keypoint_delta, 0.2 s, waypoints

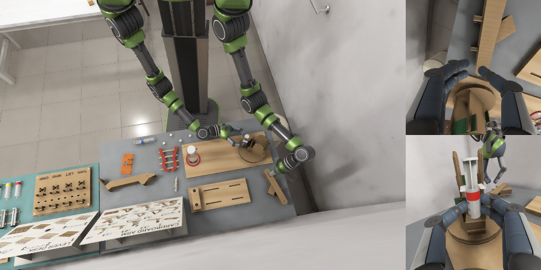R 212 1202 441, 89 0 -46, -46 0 -89, 17, tips 0 -16 145, 12 18 146, -12 18 145. L 368 1205 264, -1 100 0, -89 -1 -45, 16, tips 0 17 145, 12 -15 146, -12 -16 146. Base. Camera 2096, -1 93 37, 100 1 0

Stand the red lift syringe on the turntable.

R495501491498501499514501525t500526488i500475488m500475488 L500500500496500498504500502t500499500i500500500m500500500 B500500500
